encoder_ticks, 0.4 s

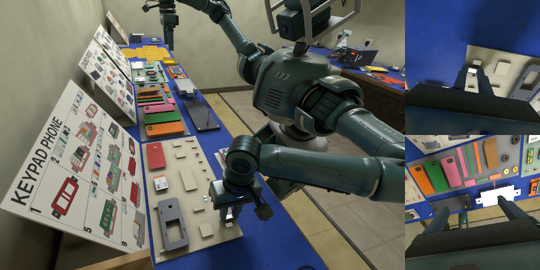R joints 152 49 -131 83 -55 105 -156, 433 -348 280, 0 0 -100, 0 -100 0, 110. L joints 117 72 -120 112 -83 83 -55, 406 351 20, 0 -1 -100, 100 -4 0, 24. Torso joints 246. Base. Camera 580 596 480, -27 -76 -59, -95 30 5
3773,2601,554,2990,1422,3239,277,110,3381,2863,686,3317,1101,2995,1424,24,246,0,0,2048

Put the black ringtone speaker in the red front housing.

3773,2601,554,2990,1422,3239,277,110,3399,2838,721,3407,1127,3019,1546,23,246,0,0,2048
